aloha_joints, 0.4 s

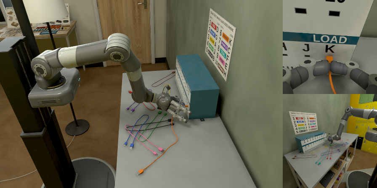R joints 16 70 26 109 27 -78 84, 765 54 74, 94 -4 -35, -3 -100 3, 0, tips 0 -12 158, 30 111 168, 0 9 160, -30 110 168. Torso joints 889. Base. Camera 509 -1015 893, 0 83 -55, 100 -4 -5
[0.286, 1.221, 0.456, 1.897, 0.468, -1.366, 1.460, 0.00, 0.000, -0.012, 0.158, 0.030, 0.111, 0.168, 0.000, 0.009, 0.160, -0.030, 0.110, 0.168, 0.889, 0.000, 0.000, 0.000]

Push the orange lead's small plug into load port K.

[0.284, 1.223, 0.455, 1.887, 0.469, -1.361, 1.456, 0.00, 0.000, -0.008, 0.157, 0.030, 0.110, 0.168, 0.000, 0.004, 0.159, -0.030, 0.110, 0.168, 0.889, 0.000, 0.000, 0.000]
